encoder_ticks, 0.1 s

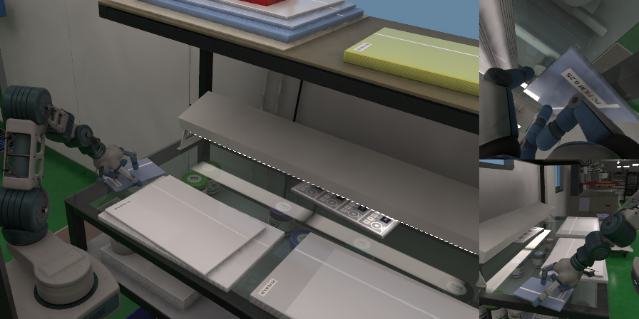R joints -87 55 19 122 26 7 -55, 523 278 857, 63 -12 -77, 22 97 3, 144, tips 0 -68 157, -24 0 99, 0 95 157, -31 0 158. Torso joints 503. Camera -450 -869 1806, 71 49 -51, 60 -80 6
1055,2677,2262,3437,2343,2125,1421,144,0,-68,157,-24,0,99,0,95,157,-31,0,158,503

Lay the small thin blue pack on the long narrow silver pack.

1055,2676,2269,3440,2343,2116,1426,144,0,-69,157,-24,0,98,0,95,157,-32,0,158,503
